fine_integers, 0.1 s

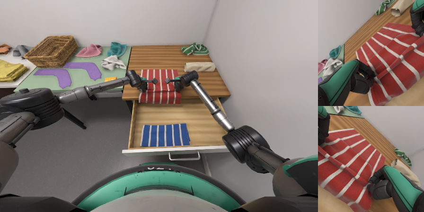R 605 -120 816, 1 0 -100, 99 10 1, 0, tips 16 46 121, 19 58 126, 4 51 123, -12 50 122, -27 52 109. L 598 99 815, 0 0 -100, -100 7 0, 0, tips 14 -48 120, 25 -54 125, 4 -55 124, -13 -50 121, -28 -52 109. Base. Head 0 52. Camera 103 0 1349, 57 0 -82, 0 -100 0
60459,-11980,81573,20992,23292,121,0,1588,4611,12107,1852,5789,12557,380,5139,12329,-1232,4983,12189,-2738,5190,10906,59829,9867,81528,-21371,23006,-80,0,1391,-4773,12021,2451,-5395,12482,384,-5509,12446,-1280,-5042,12144,-2790,-5229,10928,0,0,0,-6,8994

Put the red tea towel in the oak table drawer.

60491,-12066,82610,20998,23292,114,0,1970,7006,10787,1972,3612,11649,468,4542,12043,-1234,5004,12195,-2732,5197,10905,59858,9977,82607,-21374,22998,-76,0,1932,-7082,10689,1925,-3658,11662,484,-4556,12031,-1280,-4945,12144,-2786,-5177,10928,-1,4,-1,-7,8993
